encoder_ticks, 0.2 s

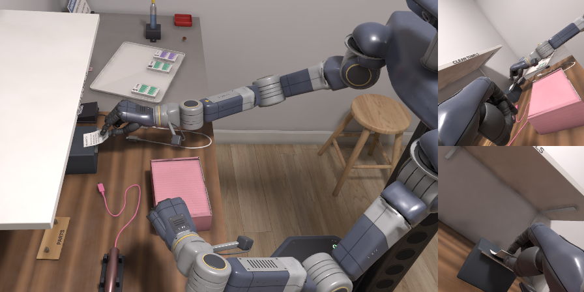R joints 28 54 -67 66 -30 -27 78, 769 -153 100, 76 3 -65, 64 3 76, 0, tips 16 43 124, 18 53 125, 6 45 63, -10 43 56, -22 42 51. L joints 25 50 -12 64 82 -90 -66, 603 163 131, 21 -55 -81, -29 75 -59, 0, tips 21 -45 81, 17 -48 124, 6 -44 75, -10 -40 67, -22 -39 60. Torso joints 463. Base. Camera 622 748 904, -13 -72 -68, -99 9 10
2363,2662,1290,2796,1710,1737,2933,0,16,43,124,18,53,125,6,45,63,-10,43,56,-22,42,51,2336,2620,1912,2777,2975,1025,1301,0,21,-45,81,17,-48,124,6,-44,75,-10,-40,67,-22,-39,60,463,0,0,2048

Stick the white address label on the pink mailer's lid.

2408,2663,1258,2886,1767,1689,2884,0,16,51,121,18,44,121,6,45,63,-10,42,56,-21,41,51,2331,2616,1911,2782,2973,1030,1304,0,21,-45,80,17,-47,125,6,-44,75,-10,-40,67,-22,-38,60,463,0,0,2048
